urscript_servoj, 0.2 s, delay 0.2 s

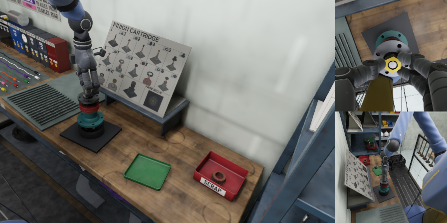R joints 137 4 -117 119 -48 31 -84, 548 134 228, 0 0 -100, 31 -95 0, 20, tips 0 -21 175, 15 21 177, -15 23 177. Torso joints 672. Base. Camera 528 -716 744, 33 74 -59, 94 -33 11
servoj([2.3903, 0.0758, -2.0445, 2.0721, -0.8352, 0.5390, -1.4589])
rq_move(222)
set_thumb([0.000, -0.021, 0.175])
set_index([0.015, 0.021, 0.177])
set_middle([-0.015, 0.023, 0.177])
set_torso([0.672])
set_base([0.000, 0.000, 0.0000])

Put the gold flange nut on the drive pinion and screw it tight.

servoj([2.3331, 0.1031, -1.9834, 2.0698, -0.9219, 0.5163, -0.7126])
rq_move(247)
set_thumb([0.000, 0.002, 0.165])
set_index([0.015, 0.004, 0.171])
set_middle([-0.015, 0.002, 0.170])
set_base([0.000, 0.000, 0.0002])
